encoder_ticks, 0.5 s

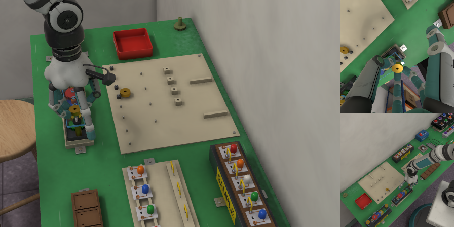R joints 6 6 142 0 32 -164, 383 -32 102, 0 0 -100, -92 38 0, 24, tips 0 -19 147, 95 -30 142, 11 17 147, -12 17 148, -95 -31 142. Torso joints 668. Base. Camera 64 -922 904, 41 63 -66, 85 -53 1
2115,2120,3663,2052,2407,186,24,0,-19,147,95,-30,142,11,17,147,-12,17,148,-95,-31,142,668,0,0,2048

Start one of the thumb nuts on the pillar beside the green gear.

2115,2151,3664,2051,2374,186,9,0,-13,144,95,-30,142,8,13,144,-8,11,145,-95,-31,142,668,0,0,2048
